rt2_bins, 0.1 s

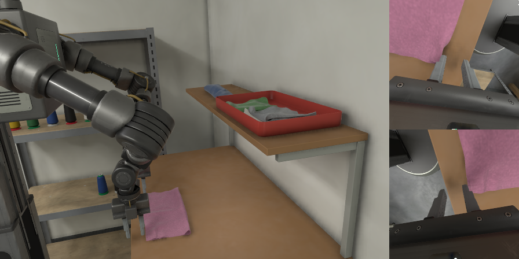R 308 -174 28, 0 0 -100, 100 -1 0, 34. L 331 78 28, 0 0 -100, -100 2 0, 33. Base. Camera 358 -959 592, 20 93 -30, 97 -23 -7

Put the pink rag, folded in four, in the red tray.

0 127 128 133 128 128 128 176 126 128 133 128 128 128 179 128 128 128
